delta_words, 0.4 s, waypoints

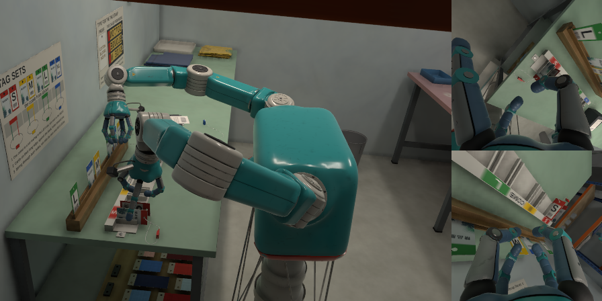R -304 633 1232, 13 83 -55, -19 -52 -83, 29, tips 0 -21 123, 21 0 123, 0 21 123, -22 0 123. L -171 603 887, -19 96 18, -98 -20 5, 22, tips 0 18 111, 96 0 109, 0 -18 111, -92 0 112. Base. Camera 788, 4 46 89, 100 -8 0

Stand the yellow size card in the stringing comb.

R left 37 down 8 near 7 tipnear 5 cw 23 tipright 12 close 1t500500501i500500500m500500500r500500500 L right 0 open 1t500501500i499500500m500500500r496500496 B500500500
